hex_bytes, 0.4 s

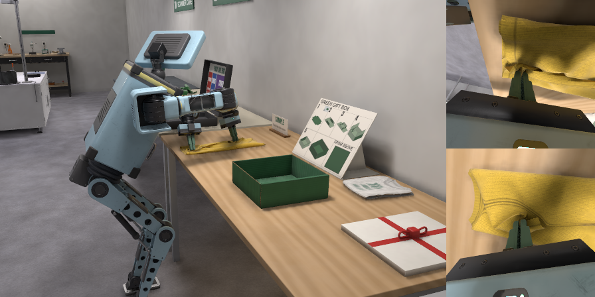R 58 574 2210, 27 95 -18, -71 8 -70, 3. L -159 578 2053, 16 85 -50, 93 4 37, 3. Base. Camera 1404, 0 27 96, 100 1 0

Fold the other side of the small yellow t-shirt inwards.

8BC82F7897C07F9848FC27938007D4800800800FC5800800800
